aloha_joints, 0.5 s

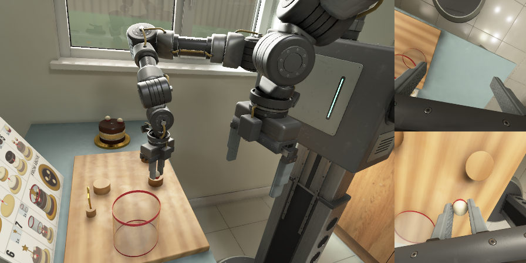R joints 90 38 -119 122 -64 -15 58, 407 -265 115, 0 0 -100, -93 -38 0, 25. L joints 141 7 -128 130 -37 23 -154, 381 100 362, 0 0 -100, 0 100 0, 110. Torso joints 831. Base. Camera 695 352 615, -52 -74 -43, -84 52 12
[2.463, 0.125, -2.238, 2.261, -0.647, 0.410, -2.691, 1.00, 1.578, 0.670, -2.085, 2.122, -1.121, -0.255, 1.005, 0.23, 0.831, 0.000, 0.000, 0.000]

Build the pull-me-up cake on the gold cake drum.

[2.460, 0.123, -2.239, 2.262, -0.646, 0.405, -2.690, 1.00, 1.643, 0.965, -2.120, 1.961, -1.102, -0.142, 0.919, 0.22, 0.833, 0.000, 0.000, 0.000]
